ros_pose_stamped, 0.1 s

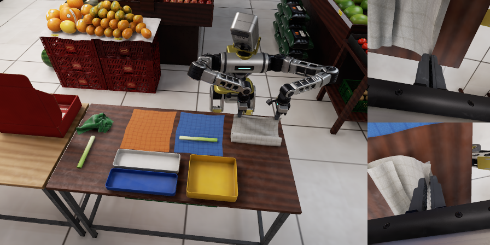R 325 -29 103, -2 1 -100, -100 9 2, 8. L 345 194 102, -2 0 -100, -100 9 2, 2. Base. Camera 1411 -358 1159, -69 -1 -72, -1 100 0
right_pose: {position: {x: 0.3251, y: -0.0292, z: 0.1025}, orientation: {x: 0.674, y: -0.738, z: -0.010, w: 0.006}}
right_gripper: {position: 0.0080}
left_pose: {position: {x: 0.3448, y: 0.1938, z: 0.1025}, orientation: {x: 0.673, y: -0.739, z: -0.008, w: 0.005}}
left_gripper: {position: 0.0024}
base: {forward: 0.0000, left: 0.0000, turn_left: 0.000}

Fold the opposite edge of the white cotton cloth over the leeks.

right_pose: {position: {x: 0.3494, y: -0.0319, z: 0.1225}, orientation: {x: 0.674, y: -0.738, z: -0.018, w: 0.015}}
right_gripper: {position: 0.0070}
left_pose: {position: {x: 0.3691, y: 0.1900, z: 0.1225}, orientation: {x: 0.673, y: -0.739, z: -0.020, w: 0.012}}
left_gripper: {position: 0.0030}
base: {forward: 0.0000, left: -0.0001, turn_left: 0.000}
